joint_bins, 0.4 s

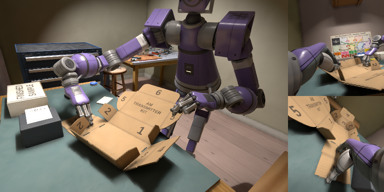R joints 74 36 -33 67 82 -84 -69, 564 -232 30, 1 -2 -100, 17 99 -1, 96, tips 15 -13 123, 21 106 124, 4 106 126, -12 107 121. L joints 5 25 3 135 58 -29 -3, 429 122 134, 50 -63 -59, -75 3 -67, 0, tips 14 -40 124, 23 -47 125, 6 -49 125, -10 -41 61. Torso joints 420. Base. Camera 917 334 419, -74 -53 -41, -60 80 5

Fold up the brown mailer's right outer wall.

128 128 128 128 128 128 128 255 128 128 128 128 128 128 127 128 127 128 128 128 126 135 130 130 133 128 126 0 128 129 128 129 125 129 128 127 128 128 128 128 128 128 128 128
